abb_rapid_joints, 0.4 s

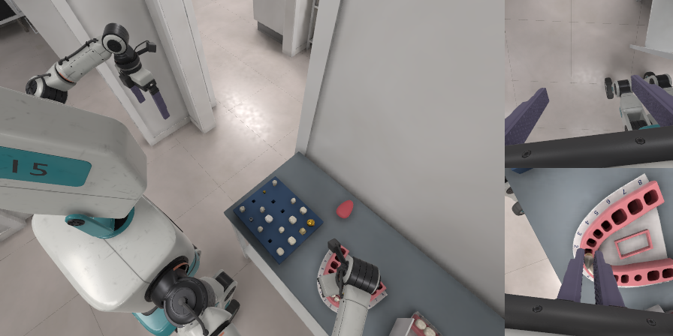R joints 93 100 -90 113 -89 93 -36, 314 -496 941, 0 1 -100, 76 -65 -1, 15. L joints 124 61 -94 101 112 -113 43, 400 330 1145, 0 0 -100, 0 -100 0, 128. Torso joints 364. Base. Camera 131 -388 1786, 37 35 -86, 62 -78 -5
T_ROB_R: MoveAbsJ [93.1,99.6,-90.4,113.3,-88.9,92.6,-35.9], vmax, fine, tool0;
T_ROB_R: g_MoveTo 14.8;
T_ROB_L: MoveAbsJ [124.3,61.4,-93.5,100.5,112.1,-112.7,43.1], vmax, fine, tool0;
T_ROB_L: g_MoveTo 128.0;
Set_torso [363.6];
Set_base [0.0,0.0,0.0];

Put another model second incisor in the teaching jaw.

T_ROB_R: MoveAbsJ [95.0,99.8,-97.5,113.4,-91.2,87.9,-35.9], vmax, fine, tool0;
T_ROB_R: g_MoveTo 9.9;
T_ROB_L: MoveAbsJ [124.3,61.4,-93.6,100.5,112.1,-112.7,43.1], vmax, fine, tool0;
Set_base [-0.2,0.0,0.0];
